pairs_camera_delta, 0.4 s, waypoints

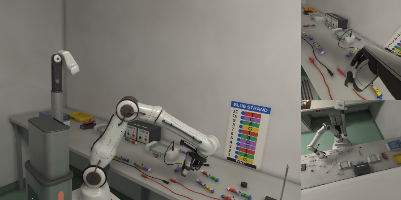R 178 402 1294, -41 87 26, 22 -19 96, 12, tips 25 43 154, 25 91 157, 8 61 105, -14 57 94, -30 55 85. Base. Camera 720, 7 -98 -21

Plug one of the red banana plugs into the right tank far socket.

position x=-44 y=+41 z=+19 rotation rx=+0.4 ry=+0.1 rz=-0.2 grip=-1 thumb thumb_x=+0 thumb_y=+0 thumb_z=+0 index index_x=+0 index_y=+0 index_z=+0 middle middle_x=+0 middle_y=+0 middle_z=+0 ring ring_x=+0 ring_y=+0 ring_z=-1 little little_x=+0 little_y=+0 little_z=+0 | base forward=+0 left=+0 turn_left=+0.0
